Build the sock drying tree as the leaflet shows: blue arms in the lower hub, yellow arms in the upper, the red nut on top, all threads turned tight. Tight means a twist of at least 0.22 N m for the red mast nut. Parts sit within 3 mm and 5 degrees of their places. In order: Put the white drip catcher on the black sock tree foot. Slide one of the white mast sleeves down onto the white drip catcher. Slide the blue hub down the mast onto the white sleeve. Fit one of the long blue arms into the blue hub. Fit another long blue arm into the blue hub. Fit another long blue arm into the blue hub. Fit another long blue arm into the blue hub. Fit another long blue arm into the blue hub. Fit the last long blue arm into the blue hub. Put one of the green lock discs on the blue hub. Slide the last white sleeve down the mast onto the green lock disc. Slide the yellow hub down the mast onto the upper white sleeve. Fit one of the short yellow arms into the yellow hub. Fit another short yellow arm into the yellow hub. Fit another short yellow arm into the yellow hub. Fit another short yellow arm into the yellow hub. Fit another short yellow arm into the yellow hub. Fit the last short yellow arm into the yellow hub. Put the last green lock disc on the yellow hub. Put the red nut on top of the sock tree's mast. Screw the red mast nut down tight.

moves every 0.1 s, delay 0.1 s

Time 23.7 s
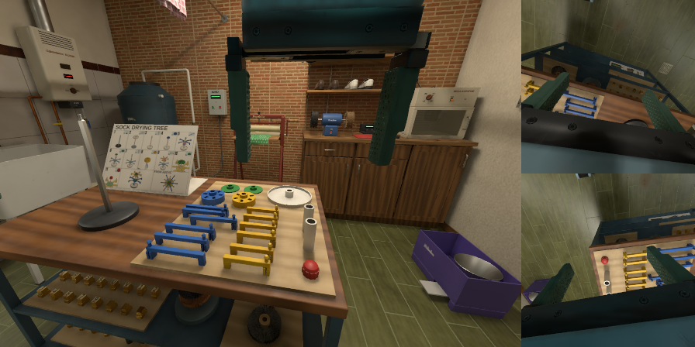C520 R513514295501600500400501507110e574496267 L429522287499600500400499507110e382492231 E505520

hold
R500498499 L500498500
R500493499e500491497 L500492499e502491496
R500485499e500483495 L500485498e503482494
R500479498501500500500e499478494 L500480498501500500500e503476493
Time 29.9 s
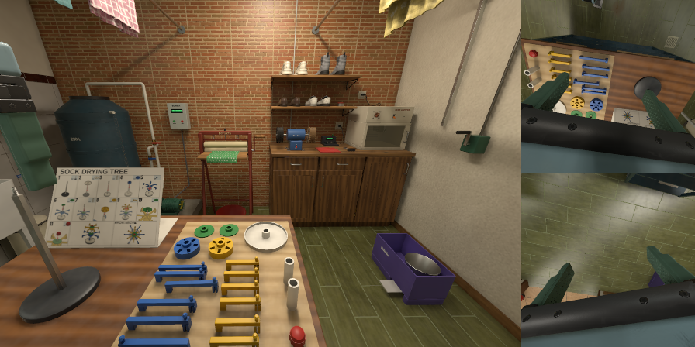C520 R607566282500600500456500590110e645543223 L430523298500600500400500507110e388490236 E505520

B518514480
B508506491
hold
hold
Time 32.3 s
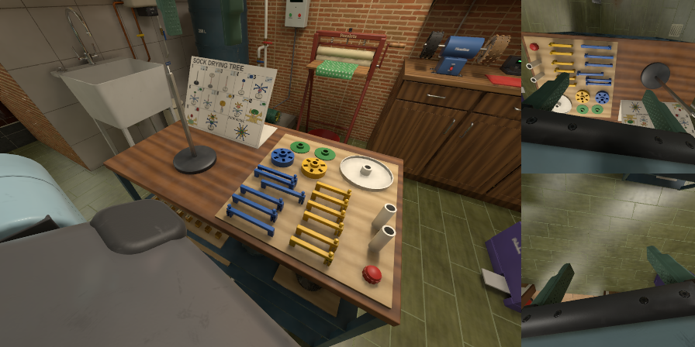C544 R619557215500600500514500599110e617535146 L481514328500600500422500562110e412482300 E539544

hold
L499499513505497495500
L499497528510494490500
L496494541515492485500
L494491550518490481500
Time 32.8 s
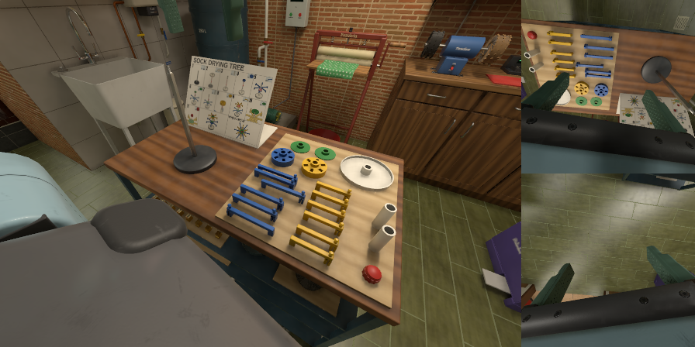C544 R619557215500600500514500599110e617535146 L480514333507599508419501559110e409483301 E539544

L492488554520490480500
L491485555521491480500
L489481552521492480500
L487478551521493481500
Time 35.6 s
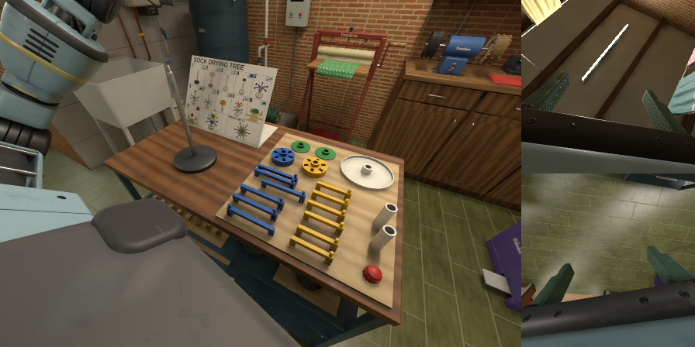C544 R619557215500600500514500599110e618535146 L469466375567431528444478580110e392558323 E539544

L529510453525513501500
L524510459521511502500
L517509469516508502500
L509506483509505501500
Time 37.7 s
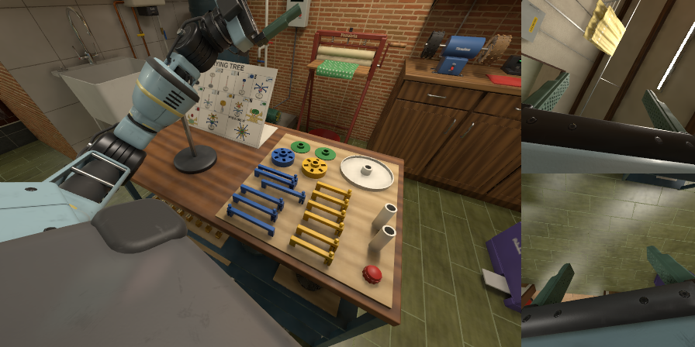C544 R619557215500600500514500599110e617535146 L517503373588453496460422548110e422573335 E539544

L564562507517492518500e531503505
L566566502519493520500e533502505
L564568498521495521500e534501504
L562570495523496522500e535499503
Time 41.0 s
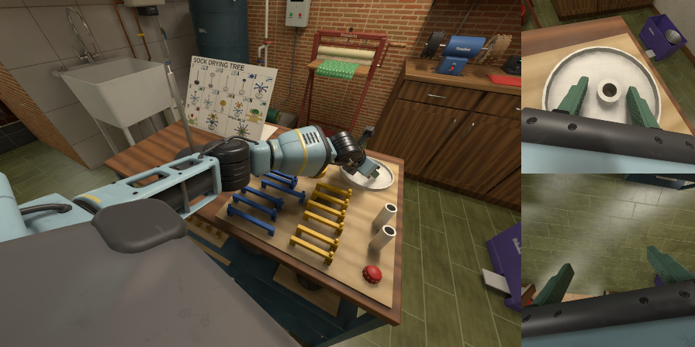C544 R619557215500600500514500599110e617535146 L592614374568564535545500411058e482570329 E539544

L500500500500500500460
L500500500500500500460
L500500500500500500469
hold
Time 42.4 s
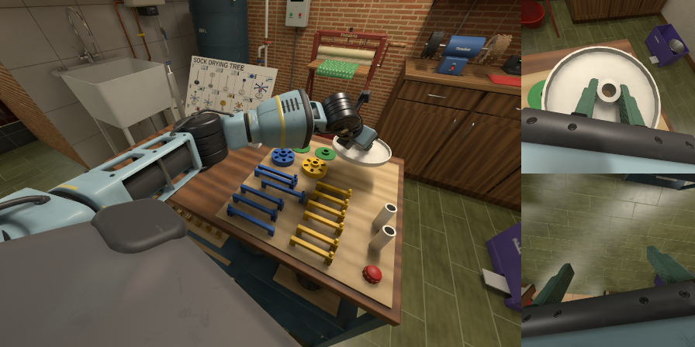C544 R619557215500600500514500599110e618535146 L574586376563565542555500417031e462558339 E539544

L453473507499495500500e457487509
L452474508499494501500e461484507
L453474507500494501500
L453474507500495501500
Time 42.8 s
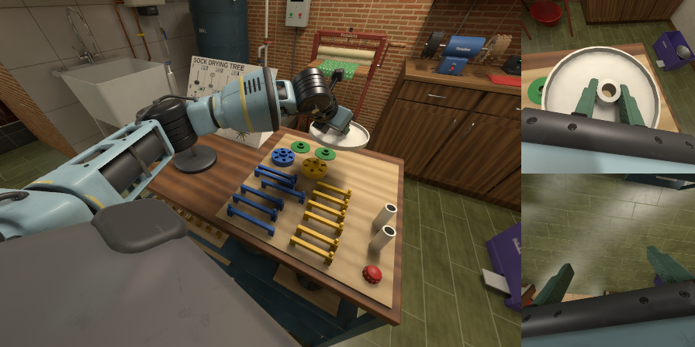C544 R619557215500600500514500599110e617535146 L556576378560566546561500421031e449554342 E539544

L453473507499495500500
L453473507499495500500
L453473507500494500500
L453473507500494501500
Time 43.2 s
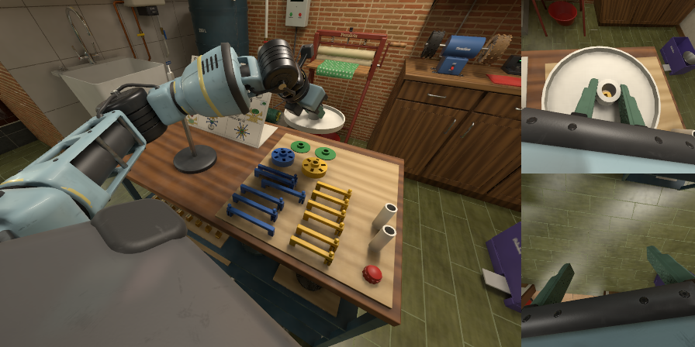C544 R619557215500600500514500599110e617535146 L536564381556566550567500426031e432549341 E539544

L454473507500495501500
L453473507500495500500
L453473508500494500500e468489490
L453473507500494500500e470489489
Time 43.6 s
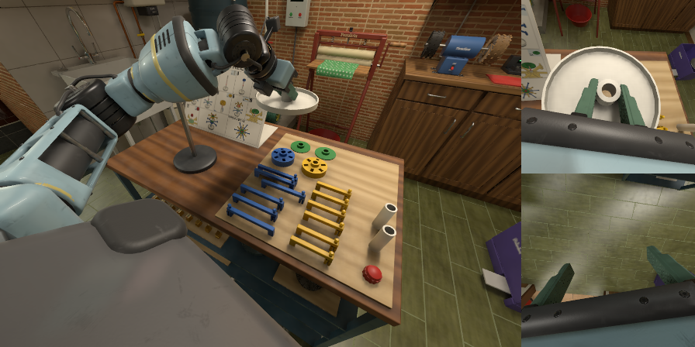C544 R619557215500600500514500599110e617535146 L516553384551566555573500432031e418545338 E539544

L453473507500495500500e471491488
L453473507500495500500
L454473507500494500500
L453474507500494500500
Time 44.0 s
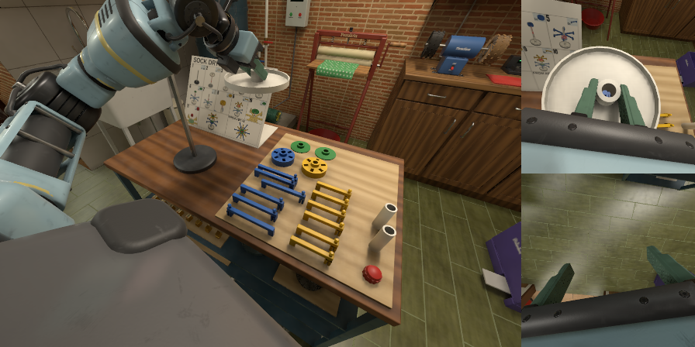C544 R619557215500600500514500599110e617535146 L493540387546566560579500439031e403541331 E539544

L452475507500494500500
L450478507501494500500
L449483507501494500500
L448488508501495499500
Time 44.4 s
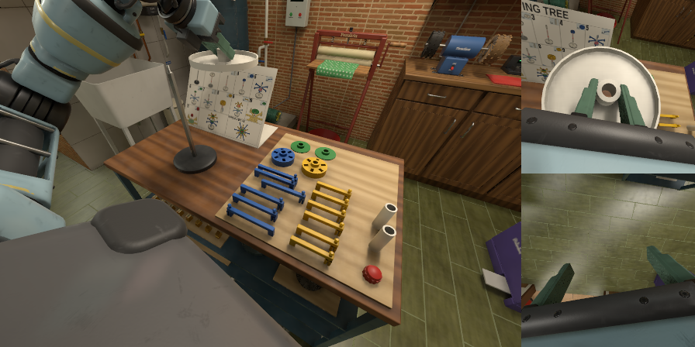C544 R619557215500600500514500599110e617535146 L472530389540566564584501446031e393540325 E539544

L447493508500495499500
L447498508500494500500
L450501507501494500500
L461502505501496500500
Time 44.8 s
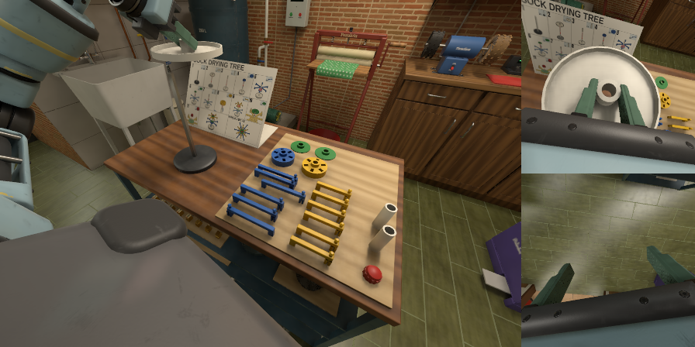C544 R619557215500600500514500599110e617535146 L452527392536565567588500452031e386541319 E539544

L473502504500497500500
L486501502500498500500
hold
hold
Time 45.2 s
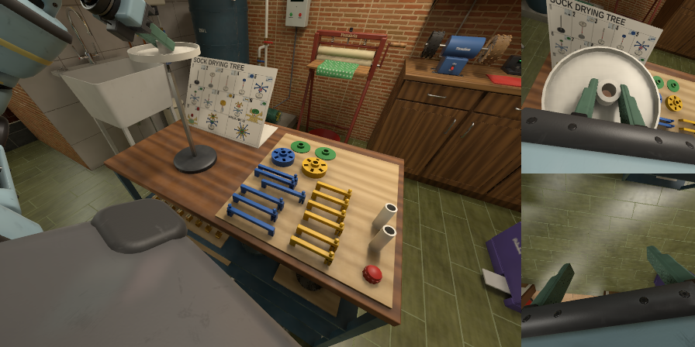C544 R619557215500600500514500599110e617535146 L439528393533564569590500457031e380542313 E539544

hold
L498509501
L496517501500499500500
L496519501
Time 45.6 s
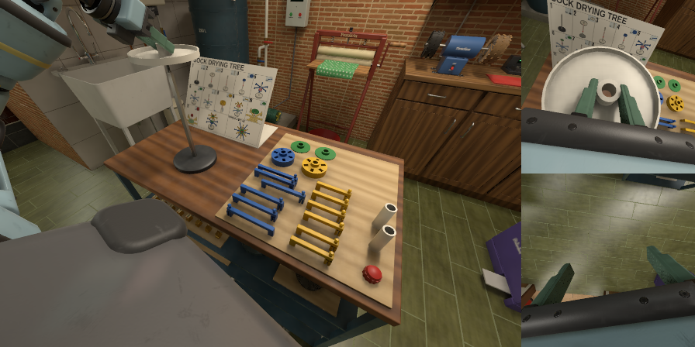C544 R619557215500600500514500599110e617535146 L438531393533565569590500457031e379542312 E539544

L498517500
L500516500
L501518500
L500525500e491504489
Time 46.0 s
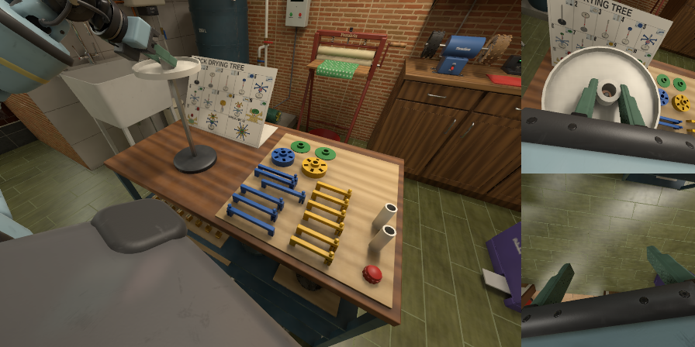C544 R619557215500600500514500599110e617535146 L438538394532565569591500458031e376543307 E539544

L499532500e491505488
L499540500
L500546500
L500548500
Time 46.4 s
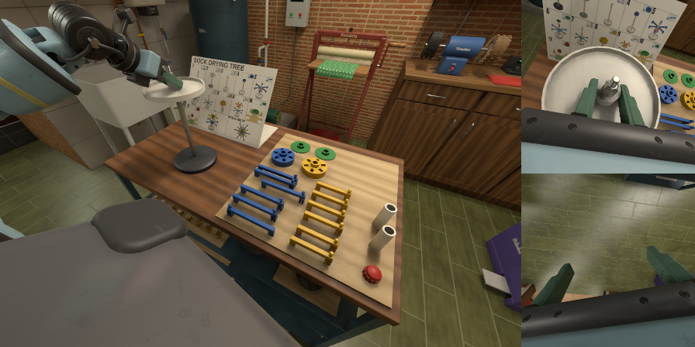C544 R619557215500600500514500599110e617535146 L438554394532564569591500457031e372545302 E539544

L500548500
L500548500
L500548500e498504497
L499548501
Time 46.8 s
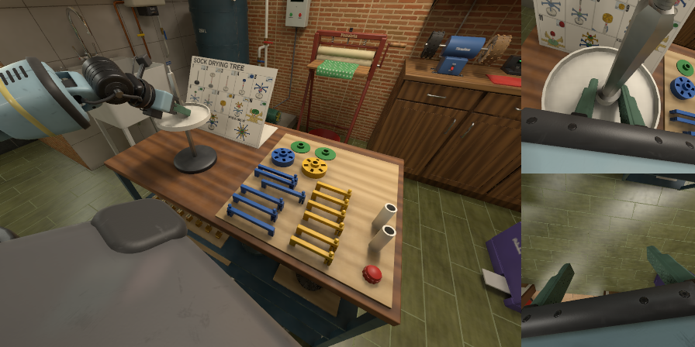C544 R619557215500600500514500599110e617535146 L438578394532564569590500457031e369545297 E539544

L500548501
L499550501
L499548501
L499543501
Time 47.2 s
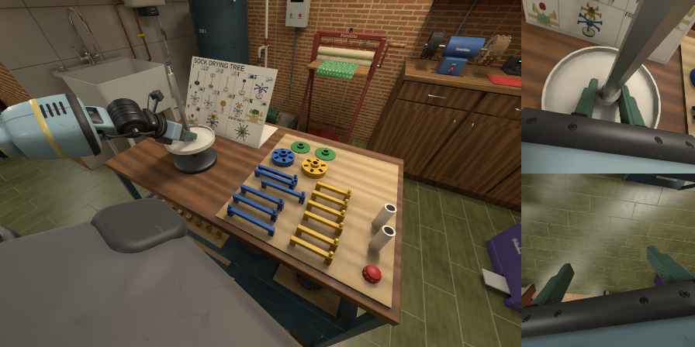C544 R619558215500600500514500599110e617535146 L438599394533564569590500457031e370546299 E539544

L500537501
L500527501
L500518500
L500508500
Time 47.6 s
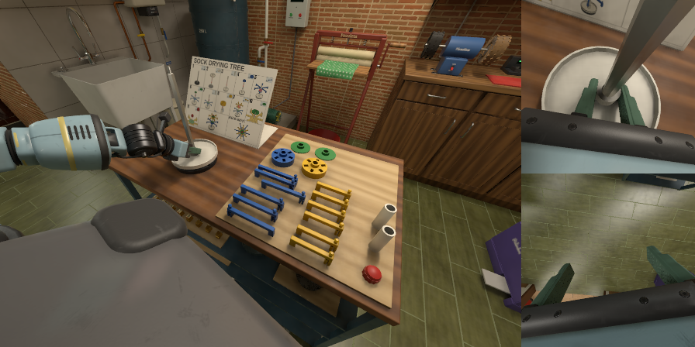C544 R619558215500600500514500599110e617535146 L438611393533564569590500457031e372547302 E539544

hold
hold
L500501500500500500517
hold
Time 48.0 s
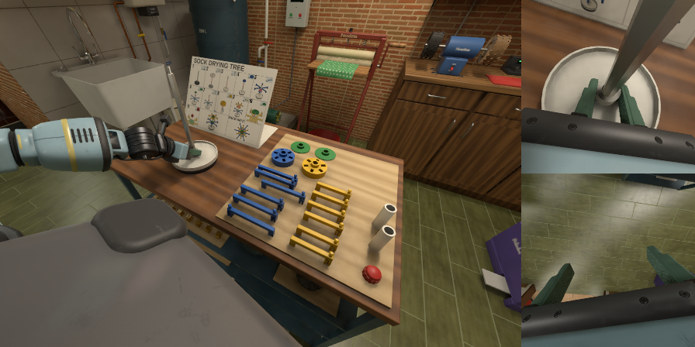C544 R619558215500600500514500599110e617535146 L438611394533564569590500457032e372547302 E539544

L500500501
hold
L499499498
L495495490
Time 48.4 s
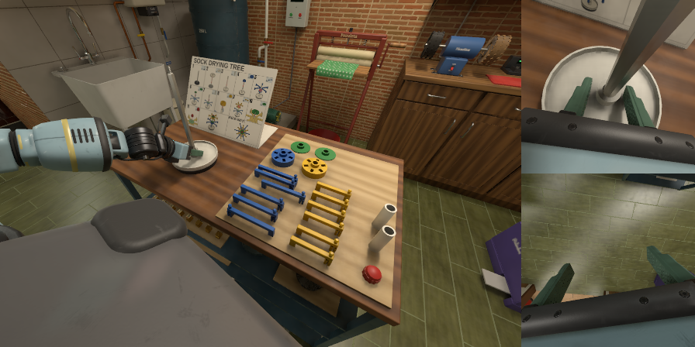C544 R619558215500600500514500599110e617535146 L438612394533564569590500457048e372547302 E539544

L491489480
L491483468499503500500e484494469
L497480461498506501500
L518484466498508501500
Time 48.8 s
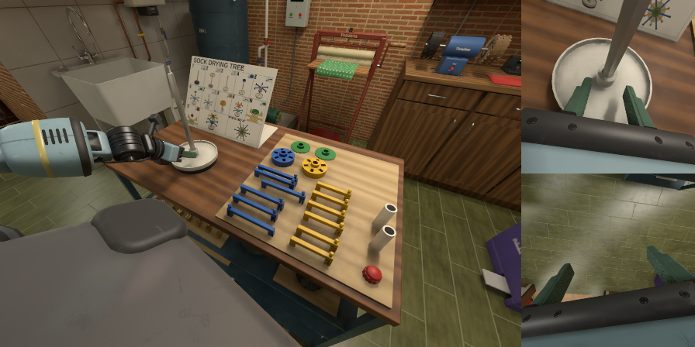C544 R619557215500600500514500599110e618535146 L435604381535565567589500454048e366543290 E539544

L540490474499509501500
L551494479499510501500
L551494480499509501500
L551494478498509501500
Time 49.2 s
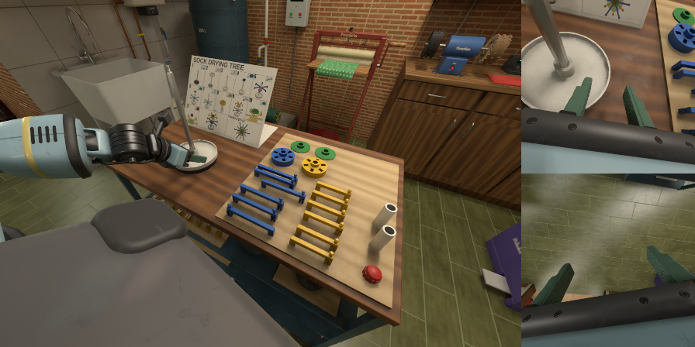C544 R619557215500600500514500599110e617535146 L454601371543567561582501442048e368544295 E539544

L551493478499509501500
L550493478499509500500
L550493478499509500500
L549494477499509500500
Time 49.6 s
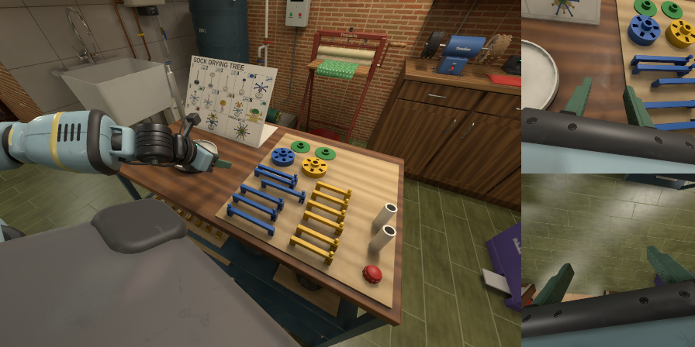C544 R619557215500600500514500599110e617535146 L473598363549568555574500433048e374546305 E539544

L549494476499509500500
L549493475499509501500
L549493475500509500505e535504532
L549493474500509500500e539501531
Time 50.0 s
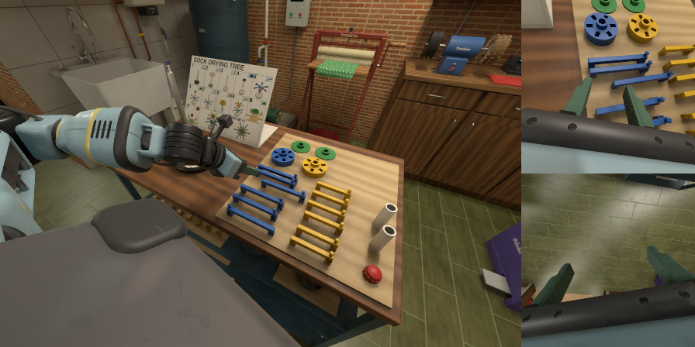C544 R619557215500600500514500599110e617535146 L497595351556569546563500423050e390549322 E539544

L548493474500509500500e542501529
L547494473500509500500e545503526
L547493473500509499500e545501523
L547492473500509499500
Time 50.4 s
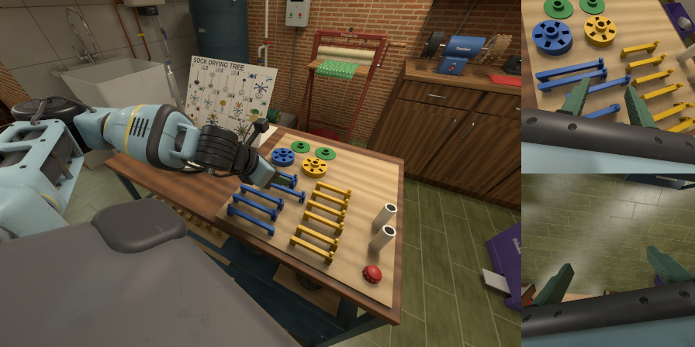C544 R619557215500600500514500599110e617535146 L515592342561569539554500416053e404550332 E539544

L547493472500509499500
L547493471500509499500
L546493471500509499500e551498510
L545492470500510499500e548496507
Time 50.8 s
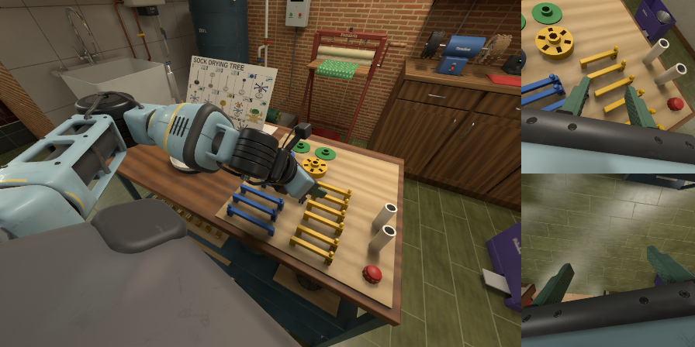C544 R619557215500600500514500599110e617535146 L536589330567568531542499409053e425551340 E539544

L545492470501510499500e548497504
L545495469501509498500e550500500
L545497469501509498500e546501498
L543502470500509498500e545505494
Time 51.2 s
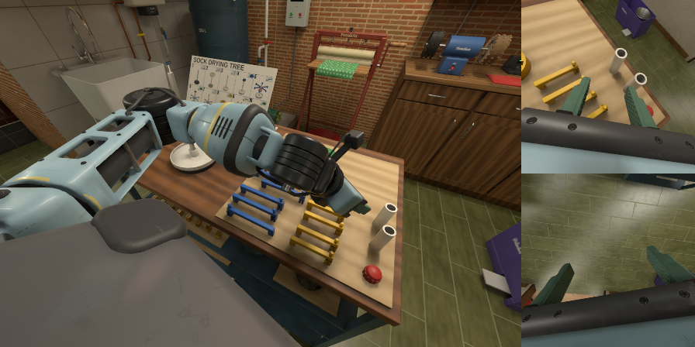C544 R619557215500600500514500599110e617535146 L556587317572566522529500404053e446549342 E539544

L540508472500509498500e539508493
L531510478501507498500e531508493
L521508485501504499500
L510505493
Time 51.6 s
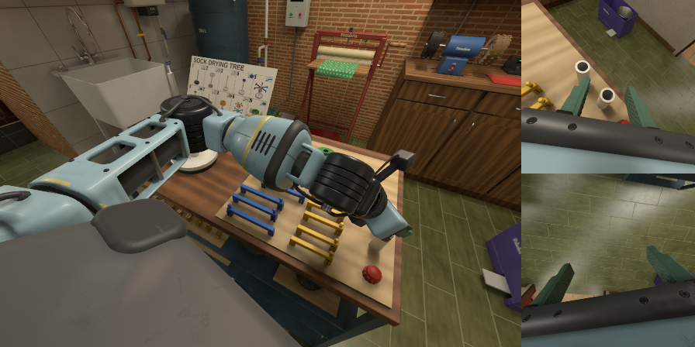C544 R619557215500600500514500599110e617535146 L571590307575565514518500402053e463552339 E539544

L503501498
hold
hold
L500508501
L500518502
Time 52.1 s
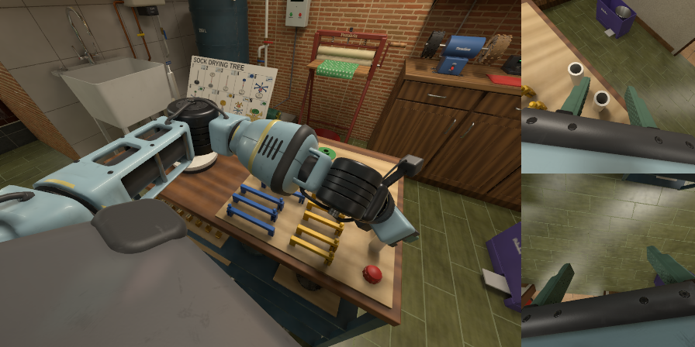C544 R619557215500600500514500599110e617535146 L573590305575565513517500402053e466553339 E539544

L499526503
L499528503500500499500e496517499
L500525502e496514499
L500518501
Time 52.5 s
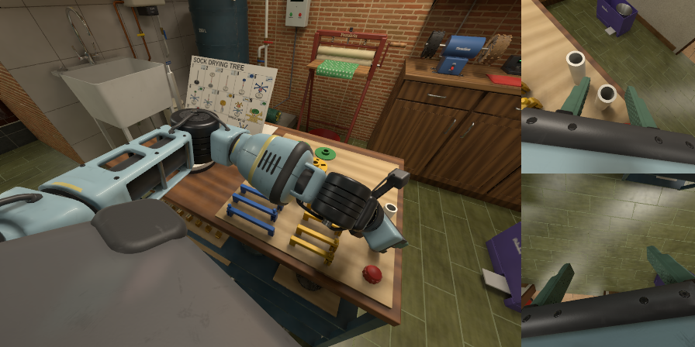C544 R619557215500600500514500599110e617535146 L573600306575564513517500402053e465559338 E539544

L500509500
hold
hold
L500500500500500500460
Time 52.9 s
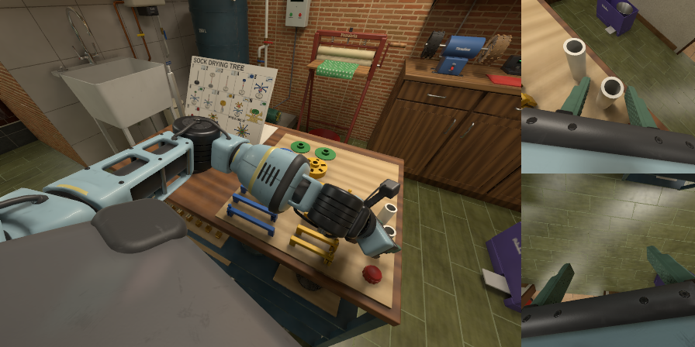C544 R619557215500600500514500599110e617535146 L573605307576564513517500402053e465562338 E539544

L500500500500500500460
L500500500500500500460
L500500500500500500464
hold
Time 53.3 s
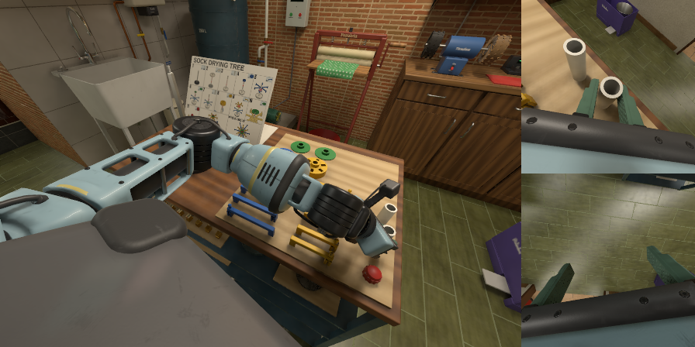C544 R619557215500600500514500599110e617535146 L573605307576564513517500402026e465563338 E539544

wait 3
L500488500
L499474501
L494461504500497501500e499473504
L488456509499493502500e493469506
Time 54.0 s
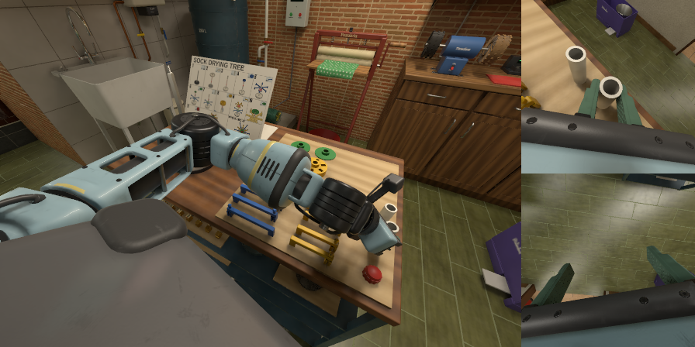C544 R619557215500600500514500599110e617535146 L573600307576564513517500402026e465560338 E539544

L477459516499491502500e482472507
L467467523499491502500e471478507
L461472527499492502500e461481507
L460475528499492501500e458484505
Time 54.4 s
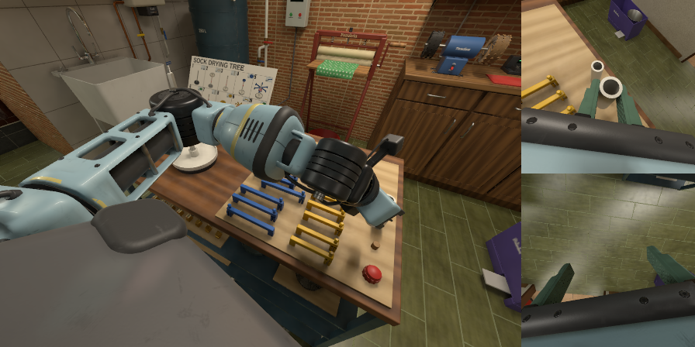C544 R619557215500600500514500599110e617535146 L563583313572566521529499404026e457548341 E539544

L459476528500492501500e458487502
L458477528500492501500e457488499
L458477528500492501500e455488497
L459477528499492501500e457488494
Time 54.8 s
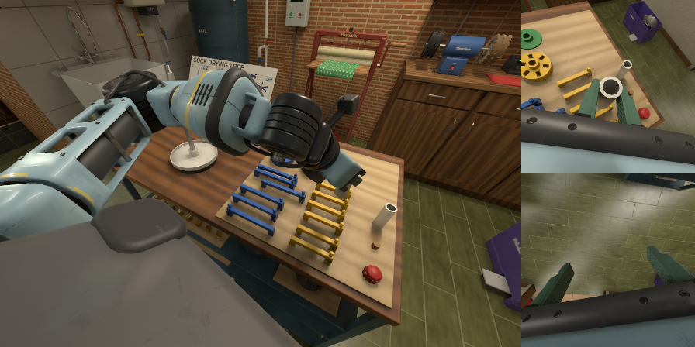C544 R619557215500600500514500599110e617535146 L543571326568567530541499409026e434541341 E539544

L459477529499491501500
L459476529500491501500
L459477528500492501500
L459476528500492501500
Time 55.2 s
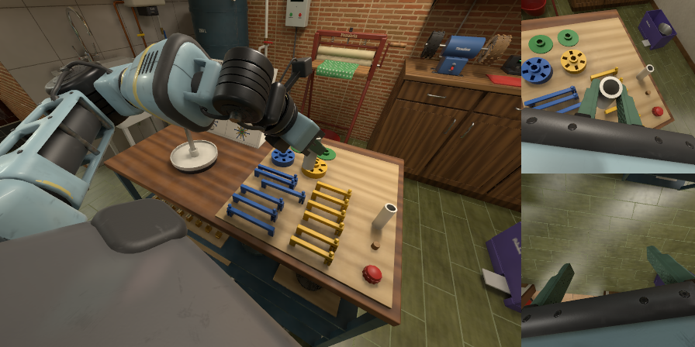C544 R619557215500600500514500599110e617535146 L525561338563568538553499415026e416538337 E539544

L459476528500492501500
L459476528500492500500
L459477529500491500500e469499484
L458477528501491500500e471498483
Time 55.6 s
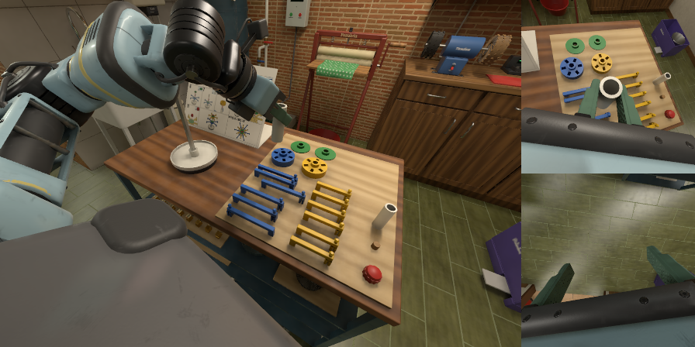C544 R619557215500600500514500599110e617535146 L509552349558569544561499421026e404538332 E539544

L459476528501492500500
L459476528501492500500
L459476529500491500500
L458476528500491500500
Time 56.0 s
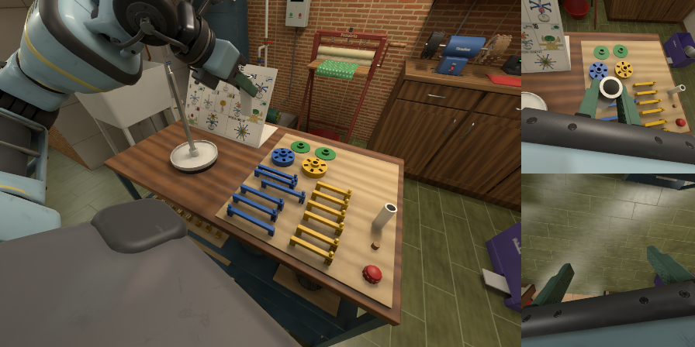C544 R619557215500600500514500599110e617535146 L489540362551568552572500430026e392538324 E539544

L458476528501492500500
L459477528502492500500
L458477528501491500500
L458478528501491499500
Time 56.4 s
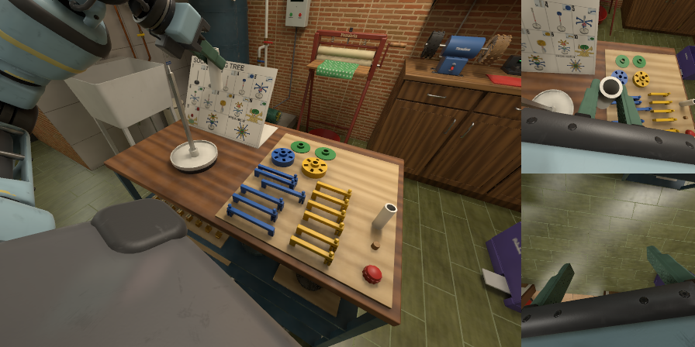C544 R619557215500600500514500599110e617535146 L473531372545567558579500438026e388539321 E539544

L457481529502492499500
L456485530502492499500
L456490530501491499500
L457495528501492499500
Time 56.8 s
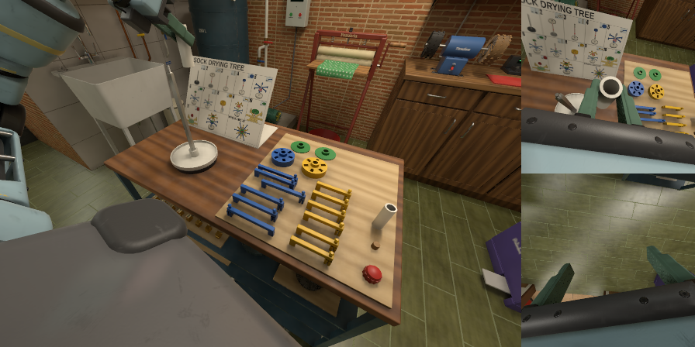C544 R619557215500600500514500599110e617535146 L454523385539566564586500448026e385539318 E539544

L466499522502494500500
L476500516502495500500
L488500508
L497500502
